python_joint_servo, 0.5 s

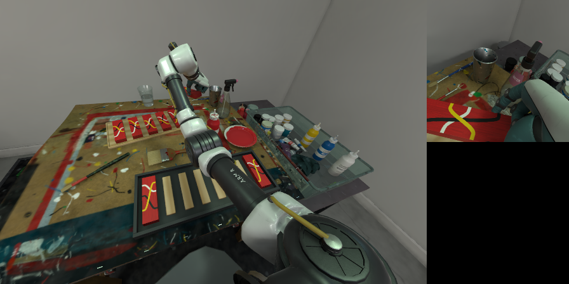R joints 76 10 57 -28 -95 76, 691 -424 195, 38 2 -93, 5 -100 0, 24, tips 15 20 124, 21 73 126, 6 45 63, -10 43 56, -22 42 51. Torso joints 211. Base. Head -39 37. Camera 129 -56 510, 52 -50 -69, -62 -78 10
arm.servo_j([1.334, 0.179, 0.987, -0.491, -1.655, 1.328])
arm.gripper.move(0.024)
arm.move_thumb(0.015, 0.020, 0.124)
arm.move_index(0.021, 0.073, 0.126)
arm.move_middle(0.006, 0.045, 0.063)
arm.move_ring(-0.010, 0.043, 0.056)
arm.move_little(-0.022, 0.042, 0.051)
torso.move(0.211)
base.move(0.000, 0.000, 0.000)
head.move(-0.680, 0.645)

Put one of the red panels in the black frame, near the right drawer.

arm.servo_j([1.227, 0.486, 1.563, 0.203, -1.905, 0.830])
arm.gripper.move(0.009)
arm.move_thumb(0.024, 0.055, 0.112)
arm.move_index(0.020, 0.040, 0.113)
arm.move_ring(-0.011, 0.043, 0.056)
arm.move_little(-0.021, 0.041, 0.052)
